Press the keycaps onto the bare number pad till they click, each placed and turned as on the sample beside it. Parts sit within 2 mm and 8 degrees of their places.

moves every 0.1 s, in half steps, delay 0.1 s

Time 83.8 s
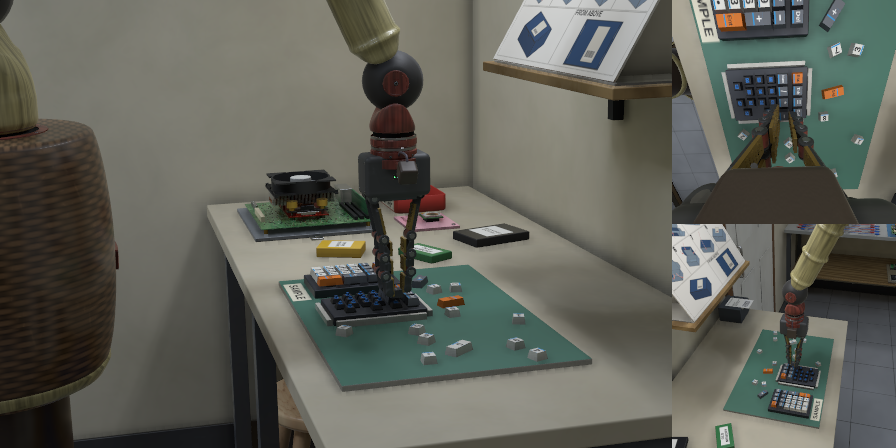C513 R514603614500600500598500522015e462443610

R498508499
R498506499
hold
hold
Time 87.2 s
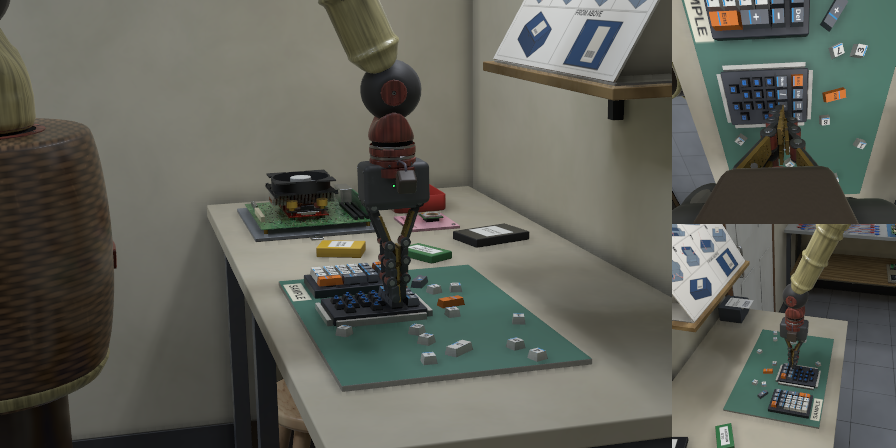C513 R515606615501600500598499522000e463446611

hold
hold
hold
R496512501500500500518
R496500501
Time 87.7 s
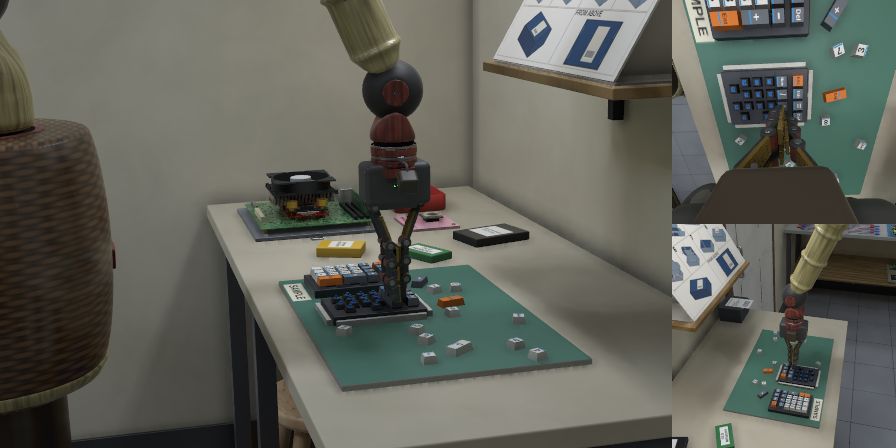C513 R515606615500600500598500522000e464446611

R496484501
R499472504501504498500
R507470522501520498500
R520482547501540498500
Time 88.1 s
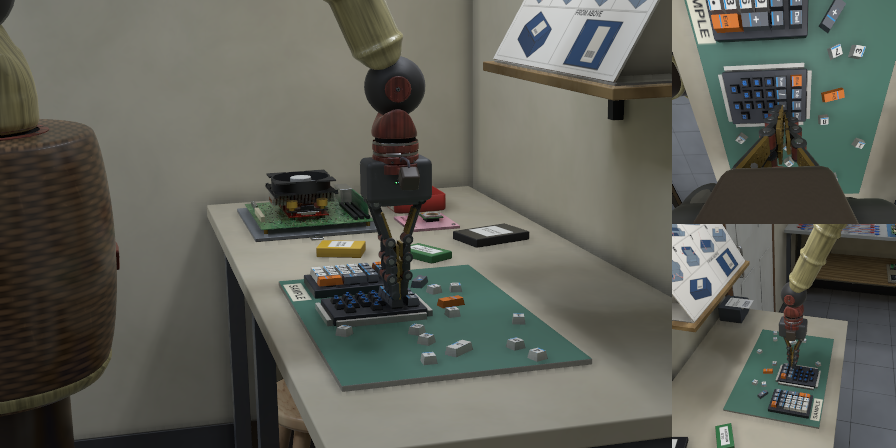C513 R515603615500600500598500520008e462443611

R539494577500570500500
R554498595500594500500
R554502596500608500500
R544508583500610500500
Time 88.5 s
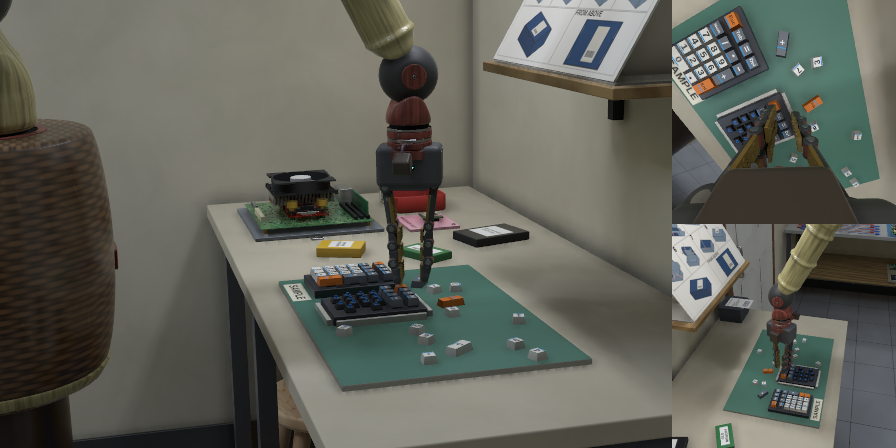C513 R522602629500600500597500476024e464446619

R529514558501594498500
R519518536501570498500
R507524515503540499500
R501526503503516499500
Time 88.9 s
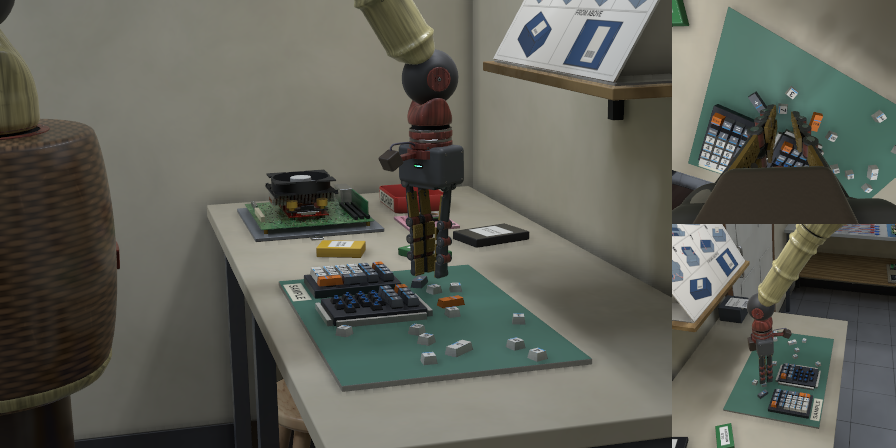C513 R530606643500600499560499420024e468454628

R499520497
R499512497
R499504497
hold
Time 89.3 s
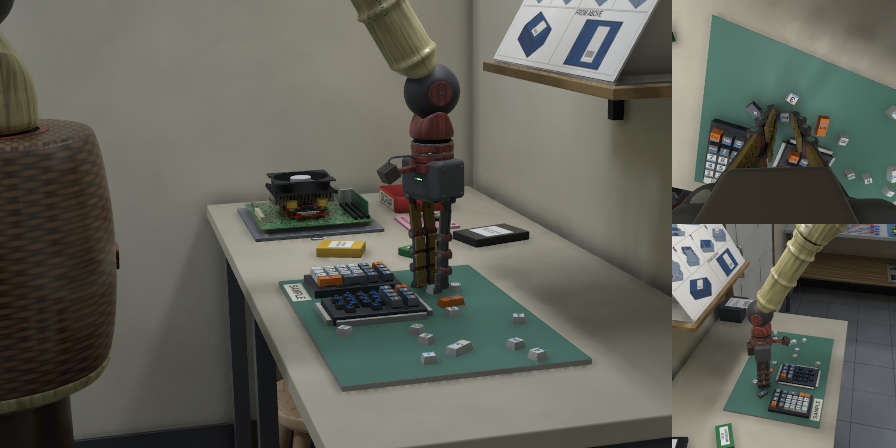C513 R530610643500600500557500418024e469456628

hold
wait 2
R498496499500500500489
hold
hold
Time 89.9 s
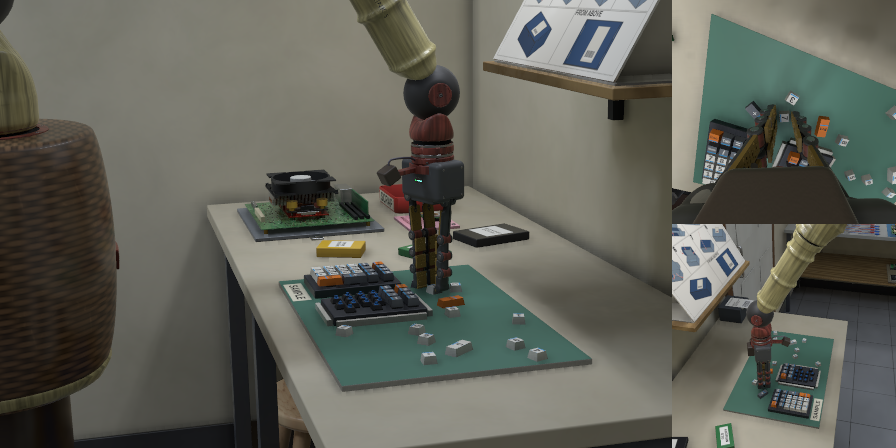C513 R530610643500600500557500418024e469457628

R499498497
hold
hold
hold
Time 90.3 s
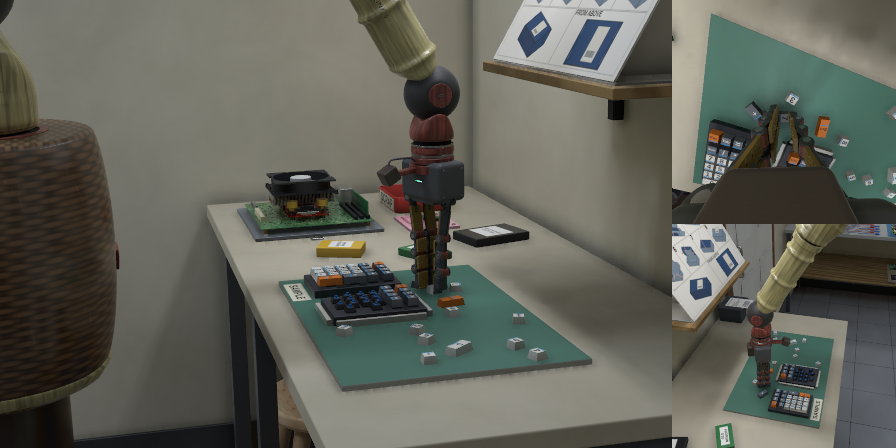C513 R530611643500600500557500418015e469457628

hold
R495490496500498500500
R488480492500492500500
R471466480500472500500
R445456464500444500500
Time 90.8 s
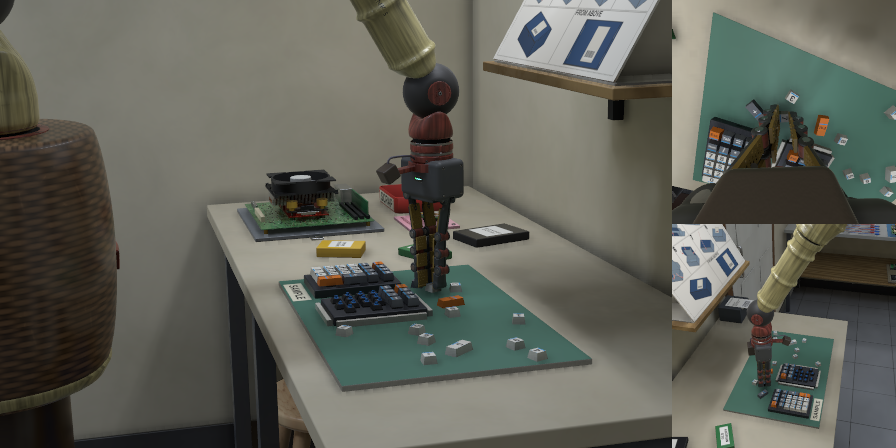C513 R529609643500600500559500419015e468455627

R426456451500416500500
R416466444500396500500
R423482448499392502500
R440494459499396502500
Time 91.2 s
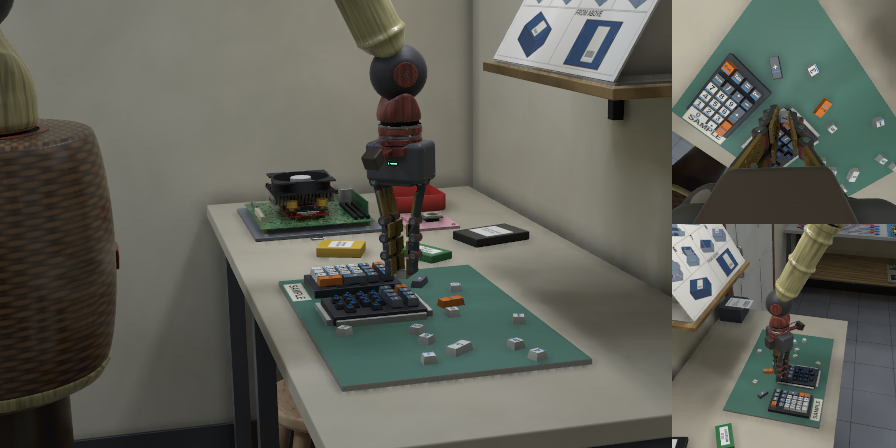C513 R516602634501600500592499461015e461443622

R460502474499418502500
R478504484499446502500
R490502492497474501500
R492504497497490501500
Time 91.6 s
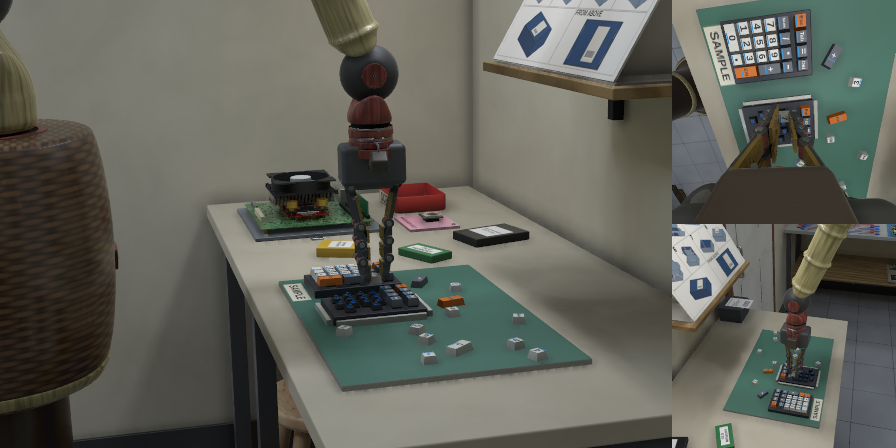C513 R507602628500600501598500518015e458440619

R496502501500498500500
hold
R499496497
hold
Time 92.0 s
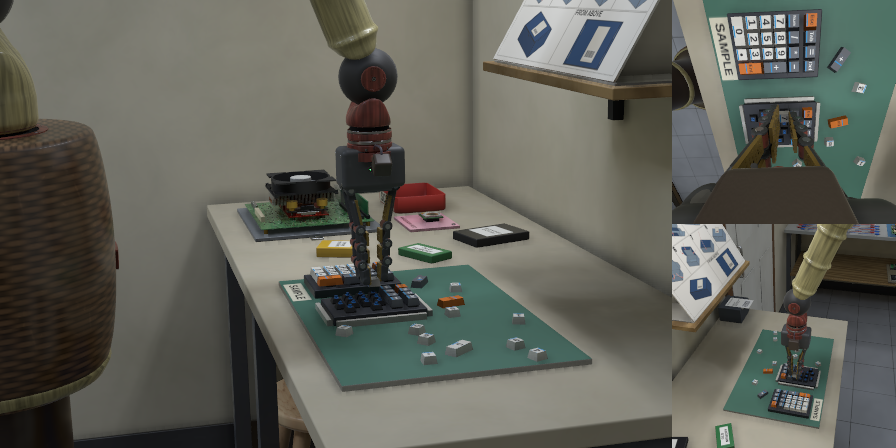C513 R507602628500600500597500522015e459440619

hold
hold
R498500499
R498504499
R498508499
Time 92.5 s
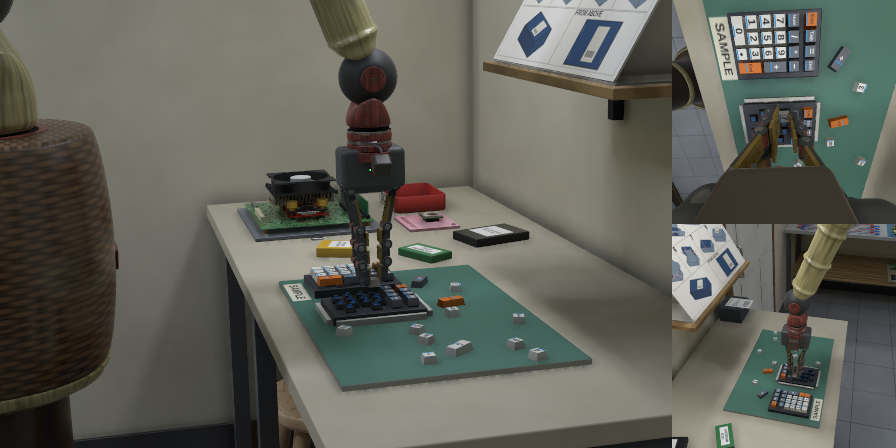C513 R506603628500600500598500522015e459440619

R498508499
R498506499
R499504497
R499502497
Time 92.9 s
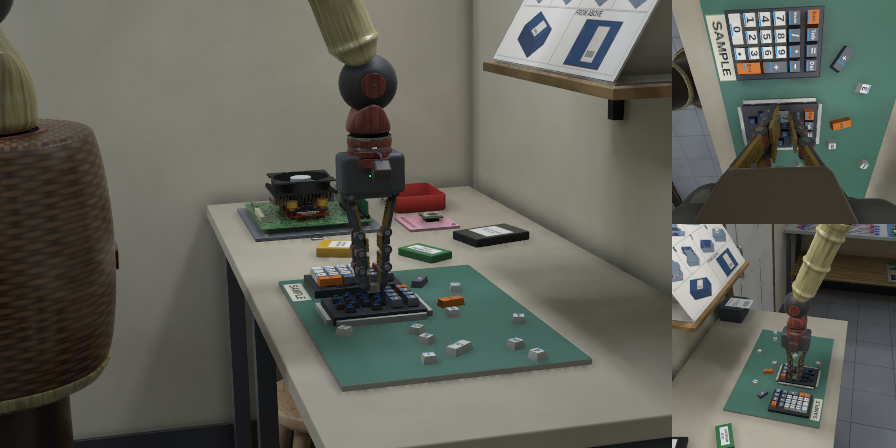C513 R506605628500600500598500522015e460442619

hold
hold
R498498499500500500505
hold
hold
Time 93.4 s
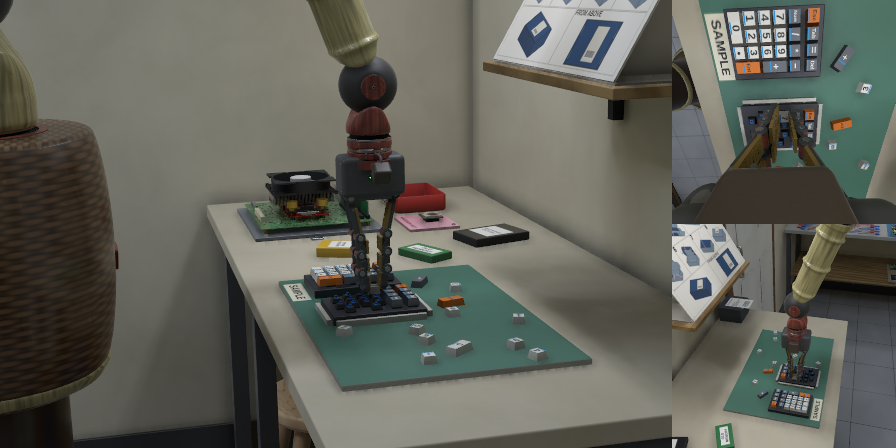C513 R506605628500600500598500522015e460443619

hold
R498496499
R498494499
R498490499
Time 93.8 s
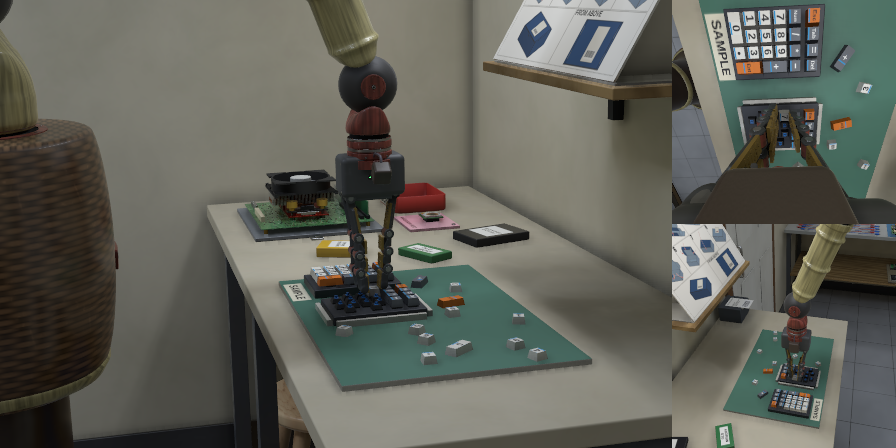C513 R506605628500600500598500522020e460442619

hold
hold
R499496497
hold
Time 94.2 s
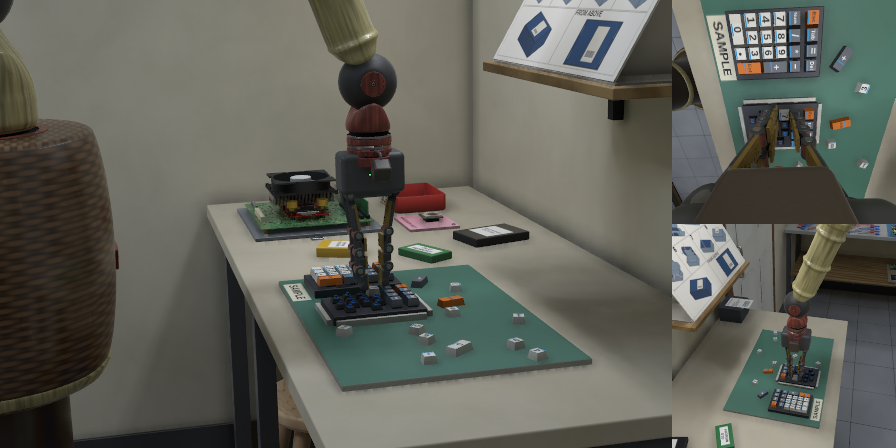C513 R506604628500600500598500522020e459442619

hold
hold
R498496499500500500480
hold
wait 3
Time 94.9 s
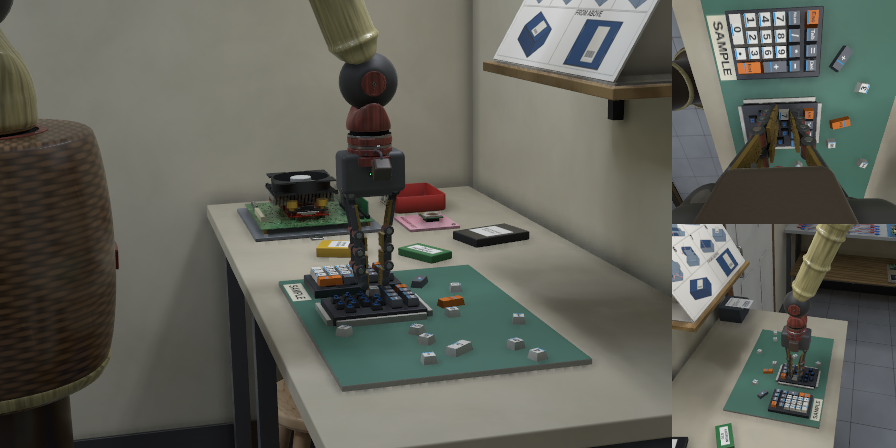C513 R506604628500600500598500522018e459442619

hold
hold
hold
R498500499
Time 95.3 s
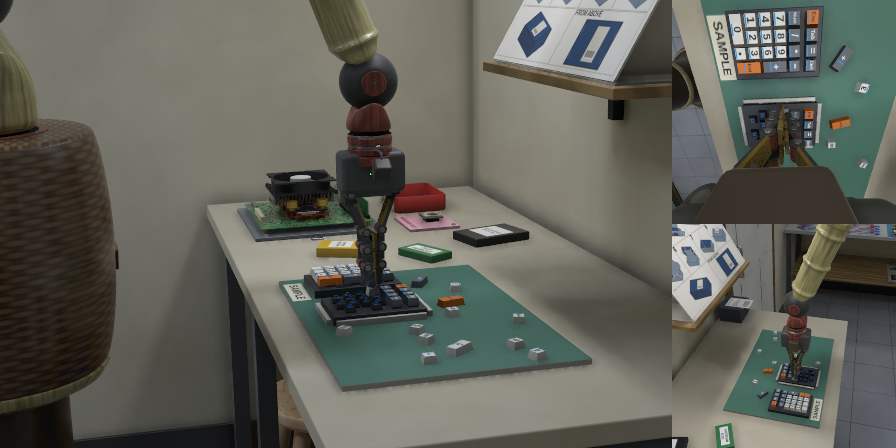C513 R507604628500600500598500522000e459442619

R498506499
R498512499
R499518497
R499518497
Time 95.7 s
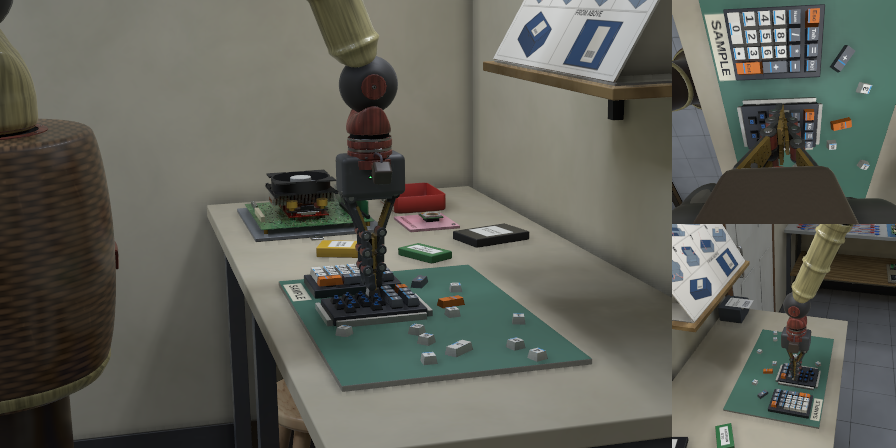C513 R506606628500600500598500522000e460443619

R497524497
R497526497
hold
hold
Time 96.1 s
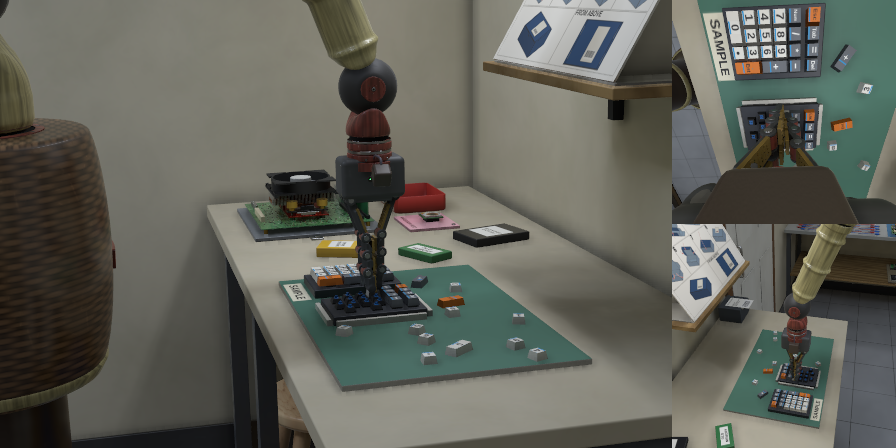C513 R507606628500600500598500522000e461444619

hold
R496514499501500498518
R496500499
R498484499
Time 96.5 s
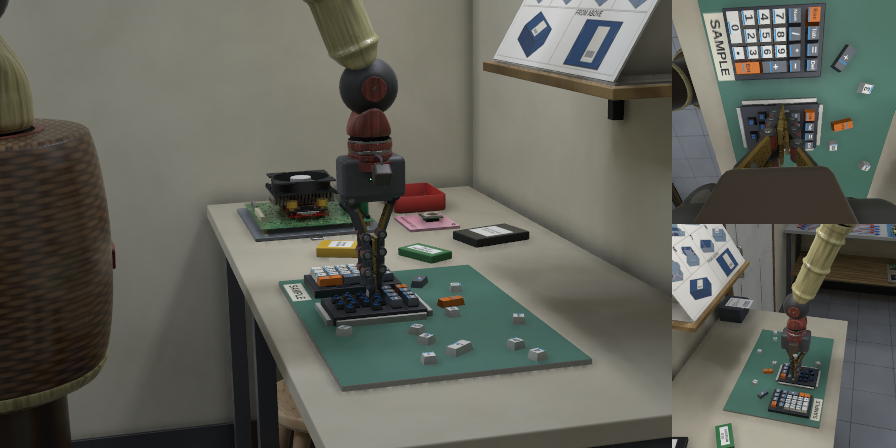C513 R507606628500600500598500522000e461444619

R501472496501502498500
R512472489501516498500
R528482480500534500500
R552492471500562500500
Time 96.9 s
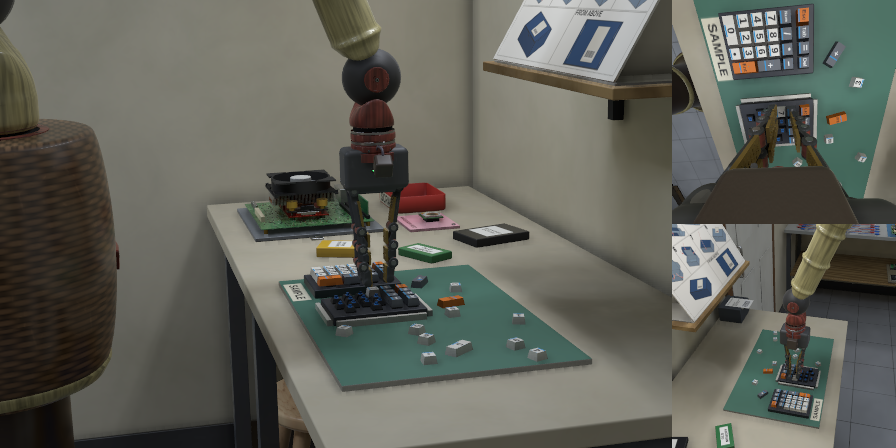C513 R510602626500600500599500511024e460441618

R574496464500584500500
R581498460500604500500
R577498461500612500500
R564502467501612498500
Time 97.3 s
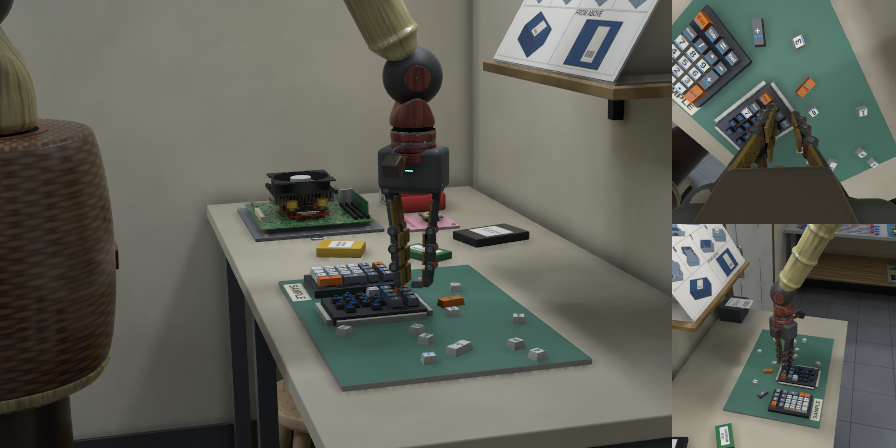C513 R526602619499600500584500445024e465447613

R550506472501606498500
R534514482501586498500
R521520488498564499500
R508524494498536499500
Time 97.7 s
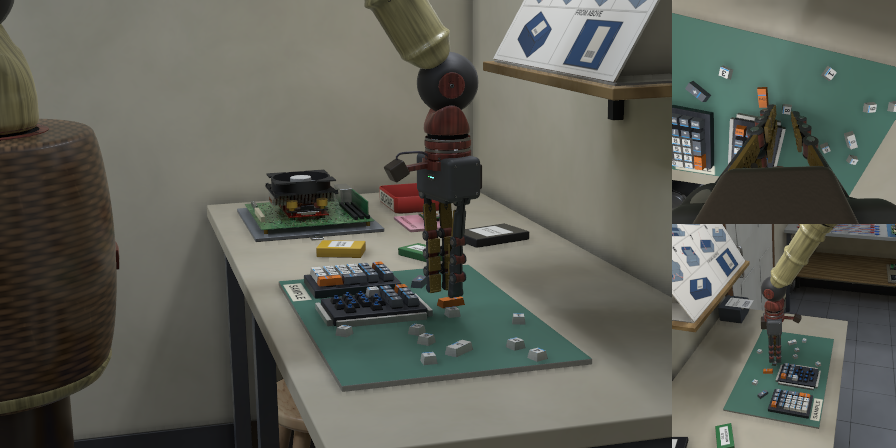C513 R533605615500600501540501408024e469451610

R503524499
R497520501501504498500
R498512499
hold
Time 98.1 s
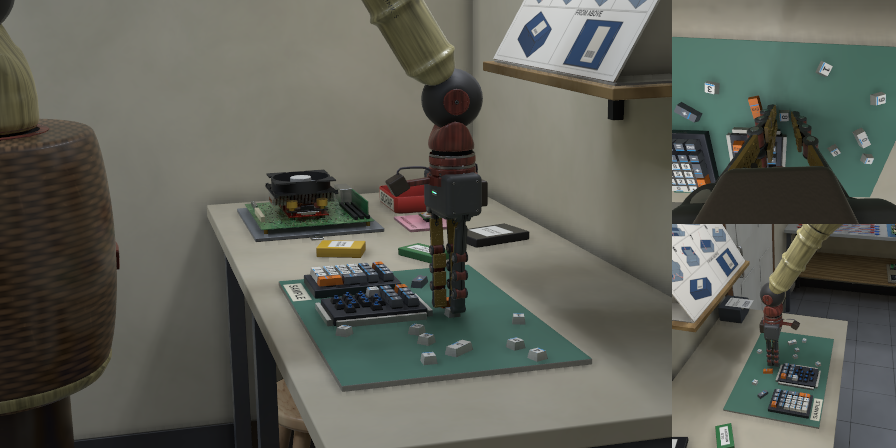C513 R534610614500600500529500404024e471457610

hold
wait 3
R497498501500498500489
hold
R498496499500500500500
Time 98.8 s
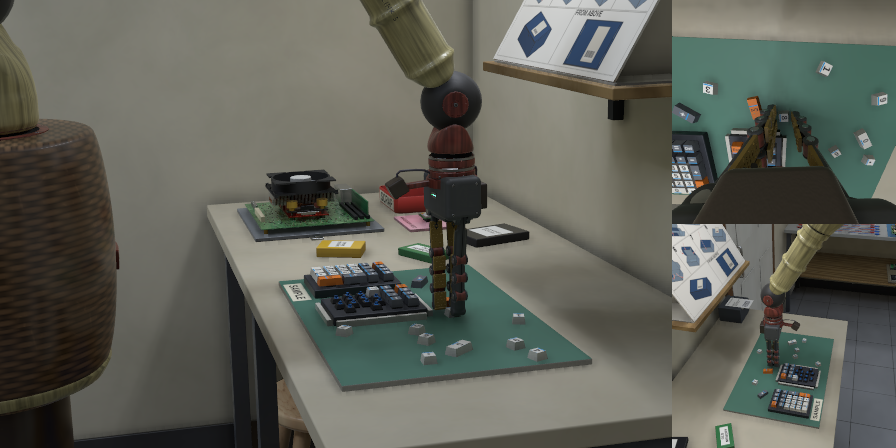C513 R534611614500600500530500405024e471457610

R498496499
hold
hold
hold
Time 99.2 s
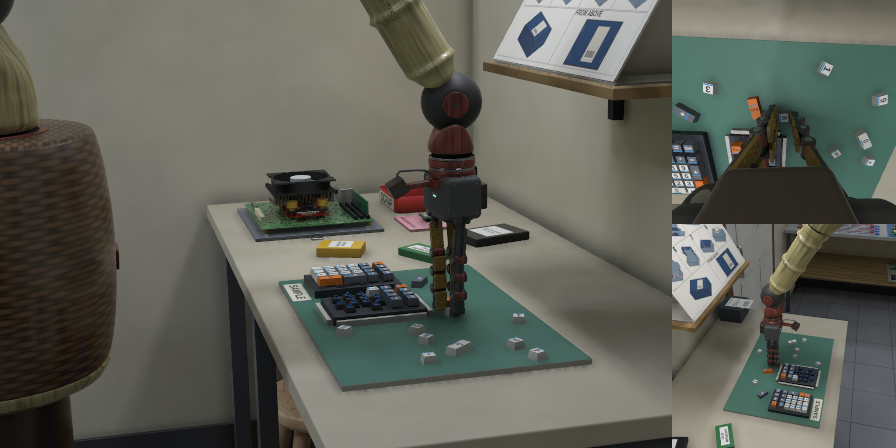C513 R534610614500600500530500405015e471457610

hold
R498490499
R498480499
R490466503500492500500
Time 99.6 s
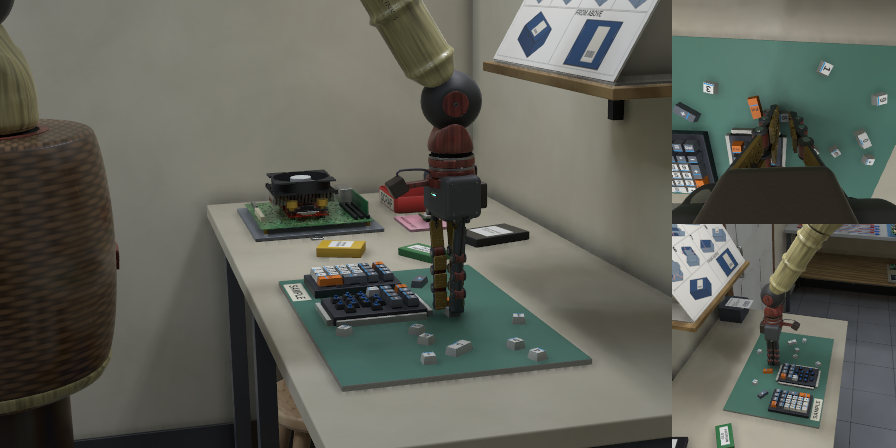C513 R534610614500600500530500405015e471457610

R474456508500476500500
R452456516500452500500
R432466521500426500500
R421482526500404500500
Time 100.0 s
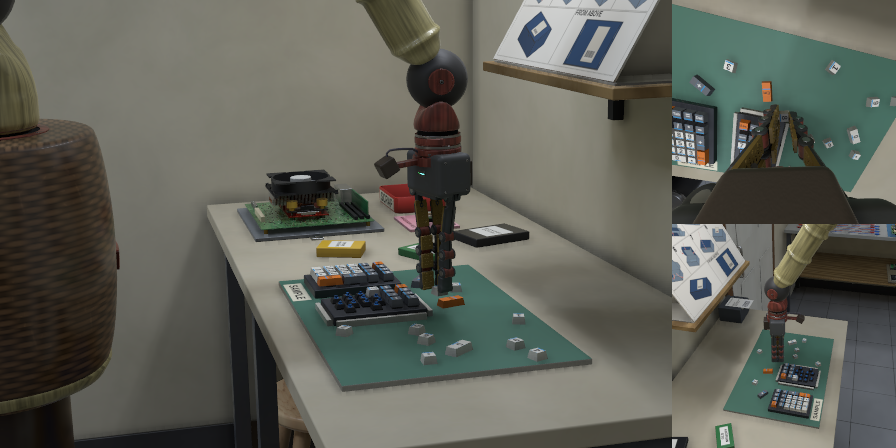C513 R528602616500600500551500414015e467449611

R421490526500390500500
R429498522499388502500
R441498518499390502500
R455502514500404500500
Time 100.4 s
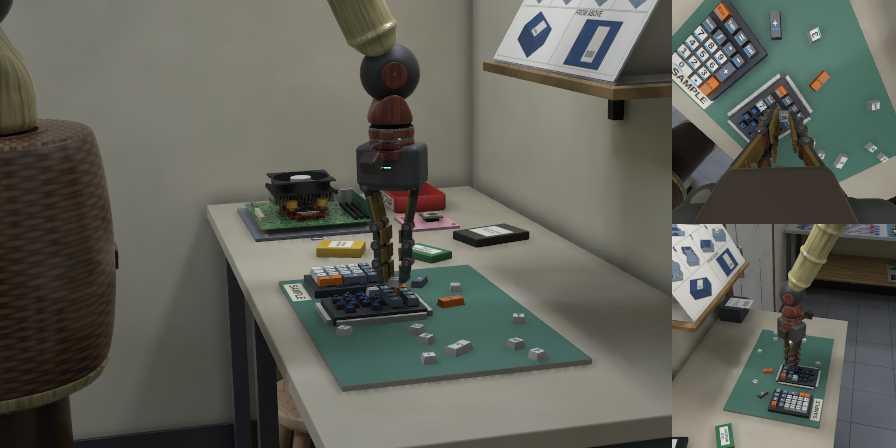C513 R513601621500600500596500473015e461441614

R470504509500424500500
R482504504499450502500
R493502502499476502500
R498502499
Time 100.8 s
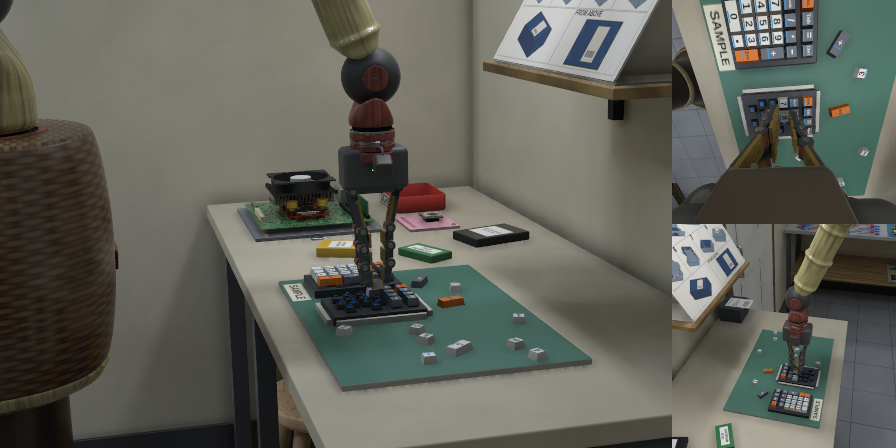C513 R507602623500600500598500521015e459440616

hold
hold
hold
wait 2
R498500499501498498500
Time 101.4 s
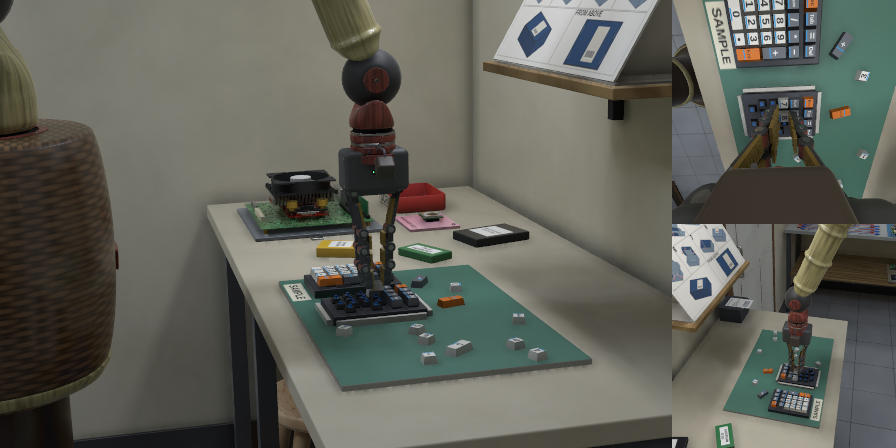C513 R507603623500600500598500522015e459441616

R498502499
R496506499
R499508497
R499508497
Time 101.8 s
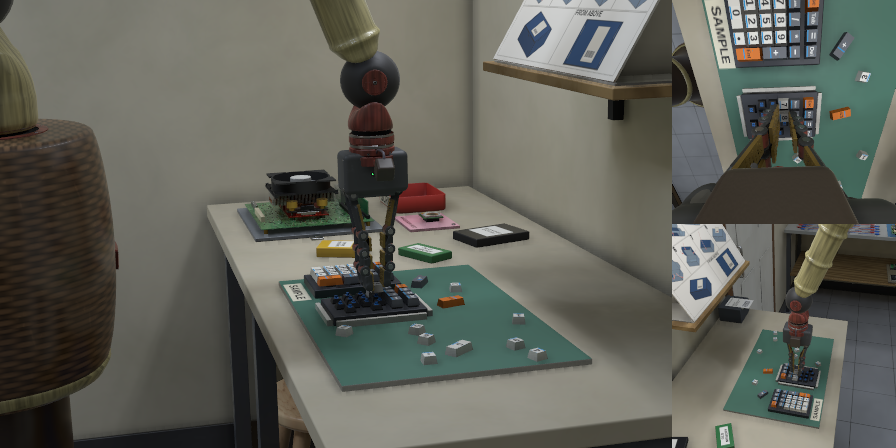C513 R507604623500600500597500522015e459442616

R498504499
R498500499
hold
hold
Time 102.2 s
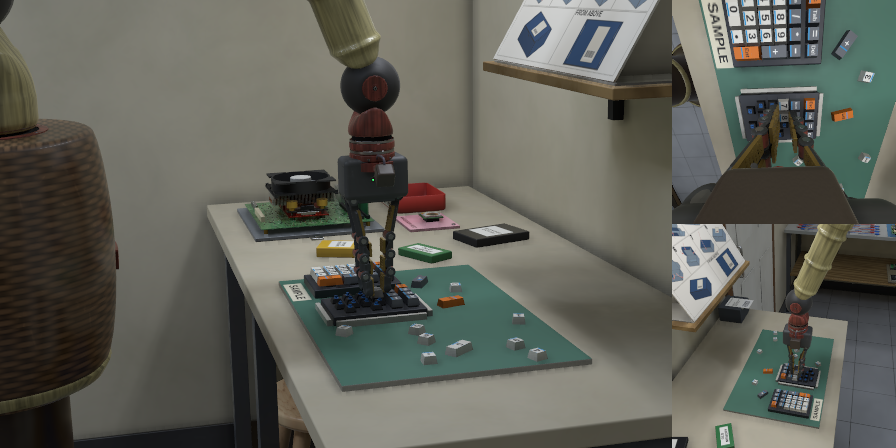C513 R508605623500600500597500522015e460443616

R498498499500500500505
hold
hold
hold
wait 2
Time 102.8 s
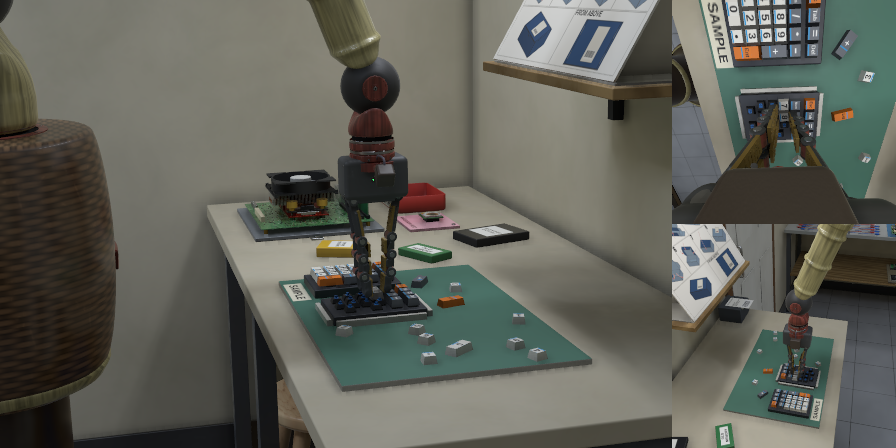C513 R507605623500600500597500522020e460443616

R498496499
R498492499
R498490499
hold
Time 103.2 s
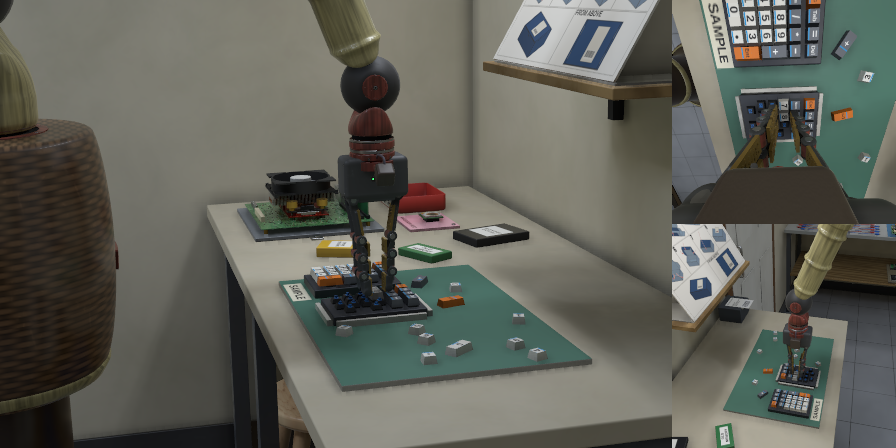C513 R508605623500600500597500522020e460442616

hold
hold
R498496499500500500480
hold
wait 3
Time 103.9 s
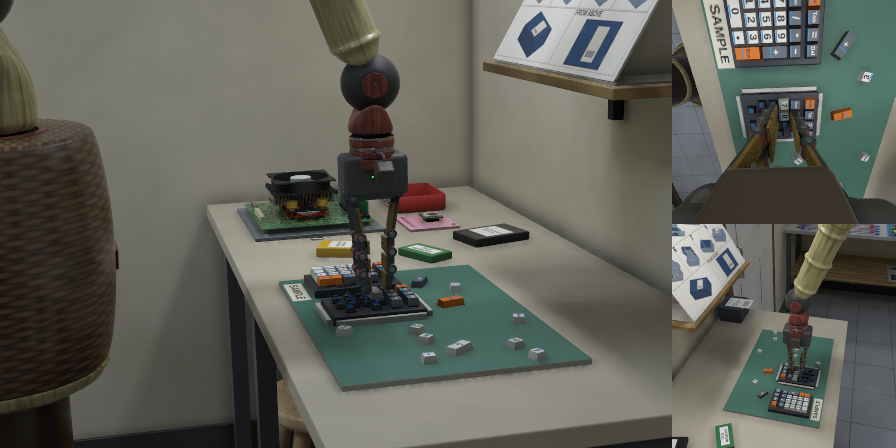C513 R507604623500600500597500522020e459442616

hold
hold
hold
hold
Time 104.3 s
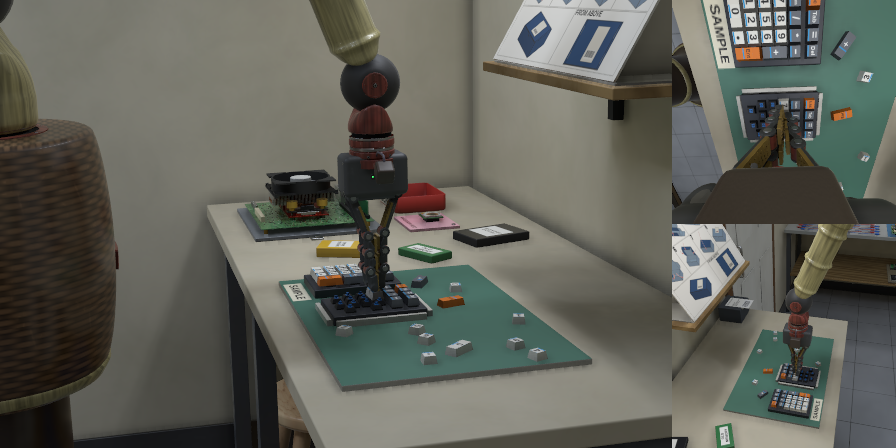C513 R507604623500600500597500522000e459442616

R499502497
R498508499
R498516499
R498518499
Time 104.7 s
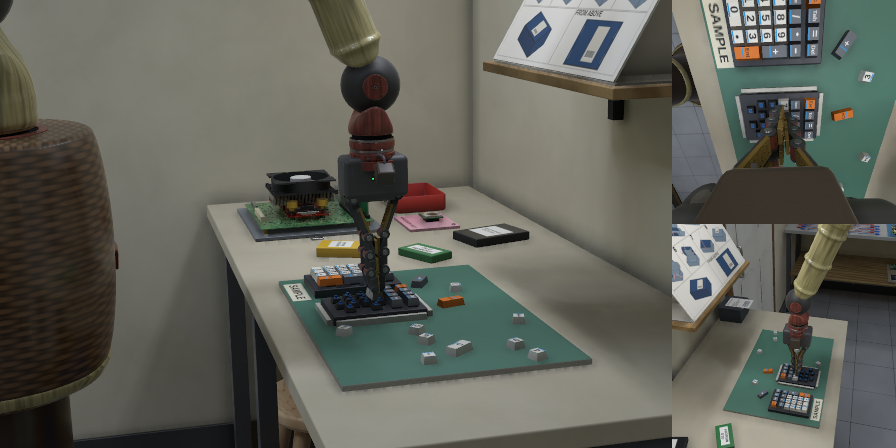C513 R507605623500600500597500522000e460443616

R496522499
R496526499
R496526499
hold
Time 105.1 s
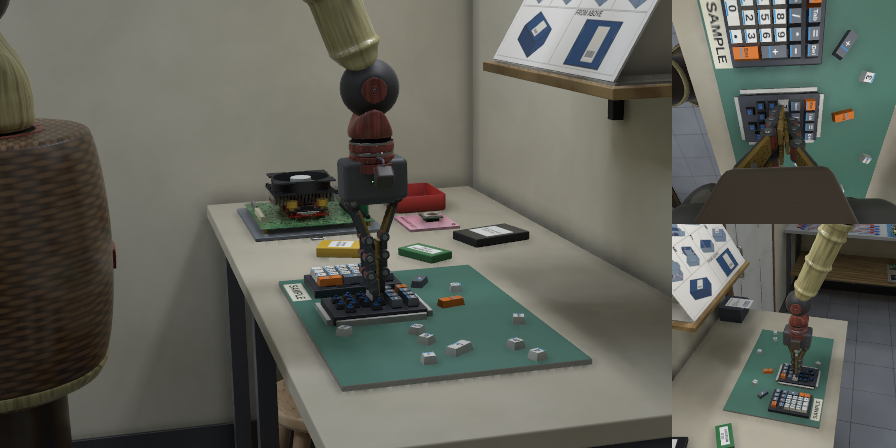C513 R507606623501600500597499522000e461444616

Re525518502
hold
hold
hold
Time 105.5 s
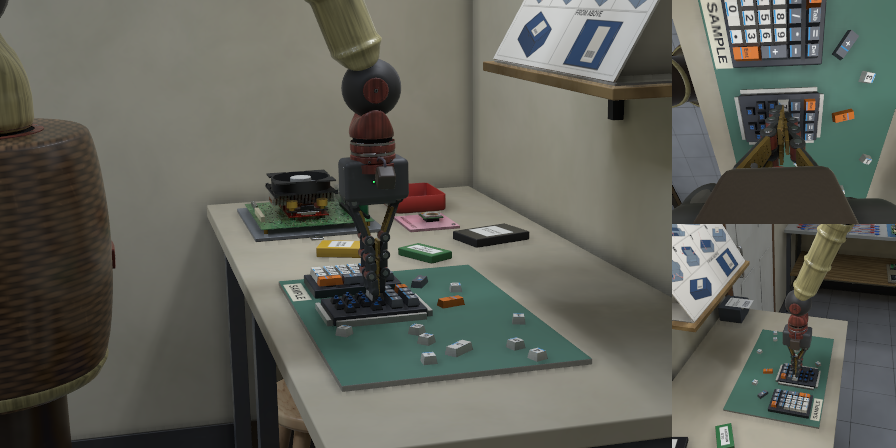C513 R508606623500600500597500522000e462444616

R497514497501500498518
R497500497
R497486497
R499472496498502499500
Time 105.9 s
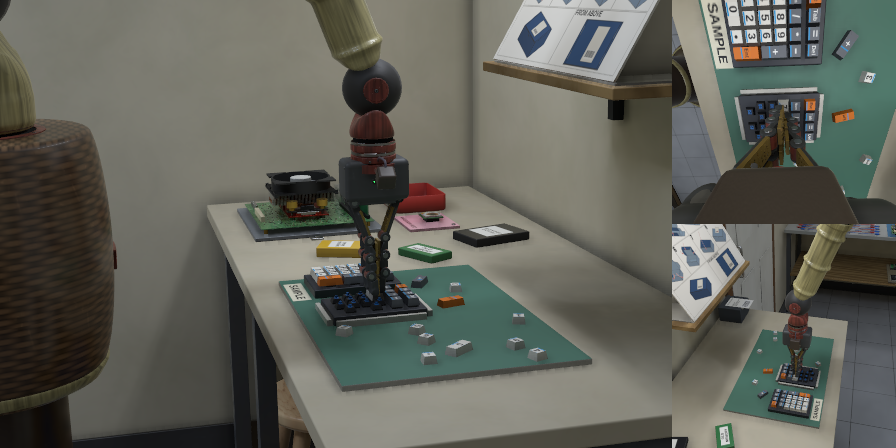C513 R508606623500600500597500522007e461443616

R510470484500510500500
R526480467501520498500
R552494442500536500500
R575498422500552500500
